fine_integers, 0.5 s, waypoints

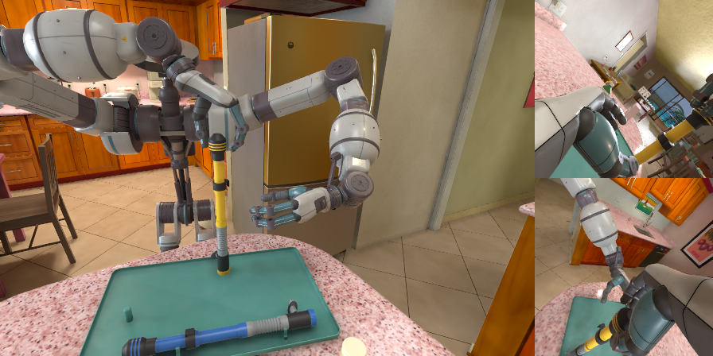R 510 173 401, 1 2 -100, 38 92 2, 57, tips 22 19 153, 30 96 154, 6 97 154. L 565 273 245, -43 -88 -20, -90 44 1, 64, tips 22 -16 153, 30 -100 154, 5 -100 154. Camera 1204 165 585, -91 17 -38, 17 98 2
51043,17340,40104,6071,30747,308,5725,2171,1862,15298,3000,9597,15431,562,9657,15411,56524,27281,24546,9852,-15637,7914,6362,2174,-1568,15291,2972,-9972,15426,541,-9967,15437

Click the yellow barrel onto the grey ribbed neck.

50872,16354,46104,6070,30749,308,7219,2171,1162,15298,2955,10354,15432,562,10457,15412,56418,27296,24532,9754,-15542,7977,6404,2179,-1562,15292,2943,-10049,15418,545,-9973,15433
